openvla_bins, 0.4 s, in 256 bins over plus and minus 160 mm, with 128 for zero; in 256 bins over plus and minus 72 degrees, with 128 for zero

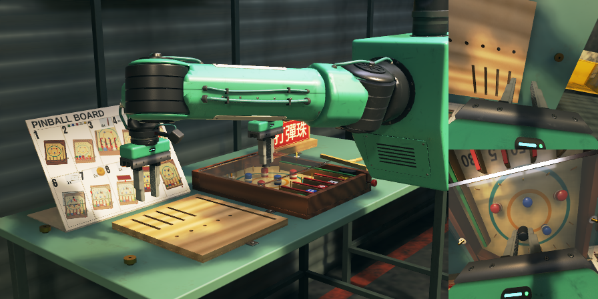R 126 29 1825, 3 97 23, -69 19 -70, 21. L -176 101 1402, 2 97 23, -68 19 -71, 32. Base. Camera 519, -2 -97 -23

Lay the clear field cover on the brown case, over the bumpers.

128 130 128 128 128 128 0 128 128 128 128 128 128 75 128 128 128
